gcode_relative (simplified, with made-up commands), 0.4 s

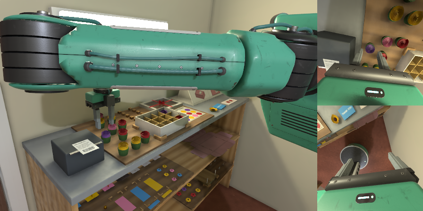R 412 -405 1074, 0 0 -100, 0 -100 0, 110. L 540 428 885, 0 -1 -100, 23 -97 1, 44. Base. Camera -106 654 1195, 77 -55 -33, -57 -82 4

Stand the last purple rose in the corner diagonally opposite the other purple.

T2 G91 G1 X-1.3 Y-2.1 Z-25.4
